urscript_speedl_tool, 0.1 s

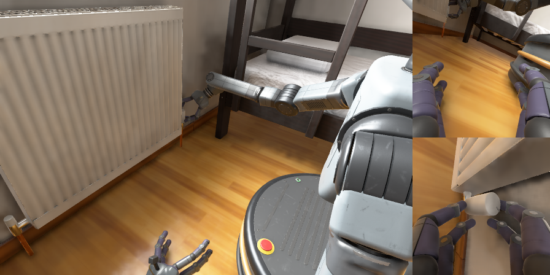R -90 644 1188, -71 70 -11, -68 -64 35, 57, tips 22 -39 176, 22 37 176, -22 22 176, -22 -22 176. L -20 771 467, 45 7 89, 84 -37 -39, 151, tips 22 88 176, 22 -88 176, -22 -88 176, -22 88 176. Camera 862, 4 56 83, 100 -7 0

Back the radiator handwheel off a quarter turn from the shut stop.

speedl(in_tool([0.000, 0.000, 0.000, -0.03, -0.07, 0.09]), a=5) # right
rq_move(194) # right
set_thumb([0.000, 0.096, -0.032]) # right
set_index([0.000, -0.137, -0.054]) # right
set_middle([0.000, -0.126, -0.057]) # right
set_ring([0.000, 0.130, -0.052]) # right
speedl(in_tool([0.000, 0.000, 0.000, 0.00, 0.00, 0.00]), a=5) # left
rq_move(0) # left
set_thumb([0.000, 0.000, 0.000]) # left
set_index([0.000, 0.000, 0.000]) # left
set_middle([0.000, 0.000, 0.000]) # left
set_ring([0.000, 0.000, 0.000]) # left
